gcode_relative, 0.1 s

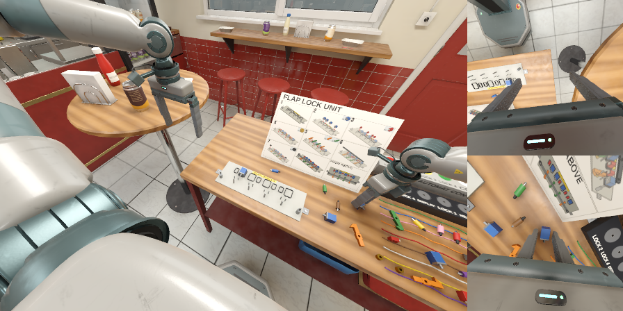R 577 -254 29, 0 0 -100, 74 -68 0, 38. L 429 408 230, 0 0 -100, 0 100 0, 128. Base. Camera 124 38 575, 59 32 -74, 48 -88 0

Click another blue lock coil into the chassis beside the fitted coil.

T1 G91 G1 X0.1 Y0.1 Z-0.7
